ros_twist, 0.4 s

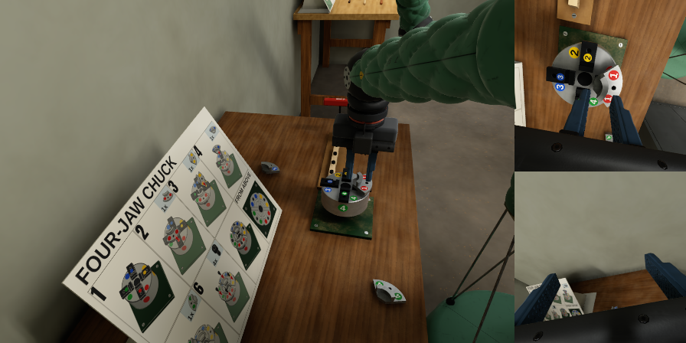R 551 -457 1308, 94 16 -29, 4 -93 -37, 110. L 549 -32 952, 0 0 -100, -96 29 0, 26. Camera 712 542 1416, 6 -79 -61, -100 -2 -8

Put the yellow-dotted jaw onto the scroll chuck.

right_twist: {linear: {x: 0.000, y: 0.002, z: 0.001}, angular: {x: 0.00, y: 0.00, z: 0.00}}
right_gripper: {position: 0.110}
left_twist: {linear: {x: 0.108, y: 0.187, z: 0.022}, angular: {x: -0.01, y: 0.00, z: -0.56}}
left_gripper: {position: 0.026}
